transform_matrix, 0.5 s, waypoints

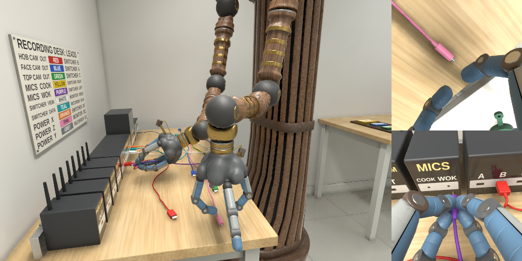R 673 131 81, 89 -20 -42, -45 -58 -68, 6, tips 0 -14 178, 10 0 181, 0 12 178, -17 0 179. L 510 535 55, 0 0 -100, -97 23 0, 24, tips 0 22 163, 140 0 163, 0 -22 163, -146 0 158. Base. Camera 764 1042 436, -33 -91 -25, -94 35 -3
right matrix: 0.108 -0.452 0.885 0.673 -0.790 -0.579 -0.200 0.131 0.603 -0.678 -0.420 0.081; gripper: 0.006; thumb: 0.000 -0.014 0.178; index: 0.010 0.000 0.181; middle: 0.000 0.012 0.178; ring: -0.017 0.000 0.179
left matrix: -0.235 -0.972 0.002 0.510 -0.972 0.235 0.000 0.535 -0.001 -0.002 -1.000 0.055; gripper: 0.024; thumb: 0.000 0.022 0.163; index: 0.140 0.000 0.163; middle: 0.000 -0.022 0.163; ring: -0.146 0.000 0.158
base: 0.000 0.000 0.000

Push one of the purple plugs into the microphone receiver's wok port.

right matrix: 0.147 -0.439 0.886 0.698 -0.755 -0.628 -0.186 0.143 0.639 -0.642 -0.424 0.058; gripper: 0.000; thumb: 0.000 -0.007 0.175; index: -0.006 0.000 0.172; middle: 0.000 0.001 0.173; ring: -0.004 0.001 0.173
left matrix: -0.235 -0.972 0.001 0.510 -0.972 0.235 -0.001 0.535 0.001 -0.002 -1.000 0.054; index: 0.146 0.000 0.157; ring: -0.146 0.000 0.157
